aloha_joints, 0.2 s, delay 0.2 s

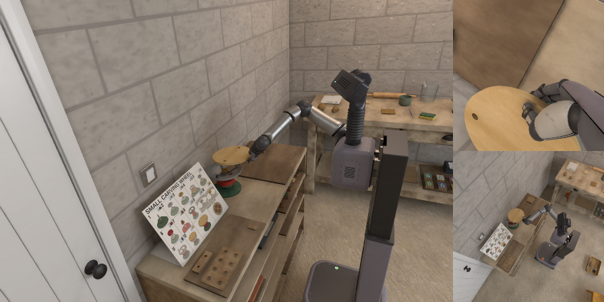R joints 122 13 57 94 -103 -78 -80, 588 -54 230, 89 -42 -16, -20 -5 -98, 5, tips 19 52 91, 18 71 105, 4 69 106, -11 68 103. Torso joints 785. Base. Camera -9 1181 976, 45 -76 -47, -88 -46 -11
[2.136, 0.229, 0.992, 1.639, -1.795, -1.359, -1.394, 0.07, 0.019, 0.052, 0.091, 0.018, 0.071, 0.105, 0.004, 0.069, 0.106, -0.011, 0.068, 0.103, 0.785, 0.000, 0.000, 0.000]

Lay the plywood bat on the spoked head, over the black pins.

[2.031, 0.020, 1.004, 1.347, -1.755, -1.329, -1.461, 0.00, 0.021, 0.067, 0.076, 0.018, 0.058, 0.104, 0.004, 0.058, 0.103, -0.010, 0.062, 0.102, 0.784, 0.000, 0.000, 0.000]
